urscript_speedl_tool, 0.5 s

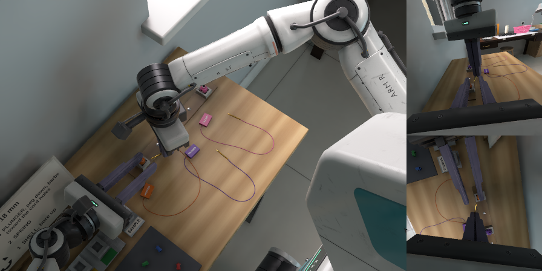R -60 872 376, 0 100 -1, -49 0 87, 2. L -105 863 337, 56 34 76, 80 0 -60, 28. Base. Camera 907, 2 90 43, 100 -2 0

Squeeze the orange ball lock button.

speedl(in_tool([0.012, 0.057, 0.003, -0.01, -0.01, -0.76]), a=5) # right
rq_move(255) # right
speedl(in_tool([-0.002, -0.001, 0.001, 0.00, 0.00, 0.00]), a=5) # left
rq_move(200) # left
set_base([0.000, 0.000, 0.000])
